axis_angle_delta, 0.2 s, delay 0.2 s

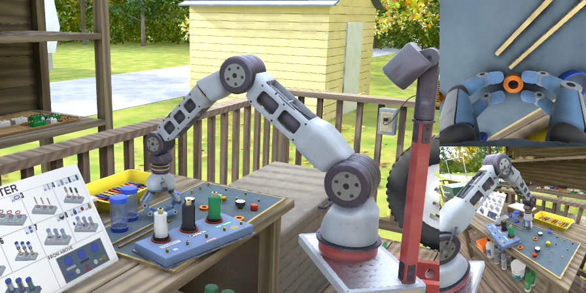R 791 -405 18, 0 0 -100, 99 11 0, 26, tips 18 -21 131, 18 21 130, -18 21 130, -18 -21 130. Base. Camera 914 1265 670, -18 -95 -24, -98 18 1

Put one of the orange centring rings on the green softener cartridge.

position: 0.0 0.0 -0.6; rotation: -0.40 -0.86 0.32 0.1; gripper: 1.5; thumb: 0.0 0.5 0.0; index: 0.0 -0.8 0.0; middle: 0.0 -0.8 0.0; ring: 0.0 0.8 0.0
base: 0.0 0.0 0.0
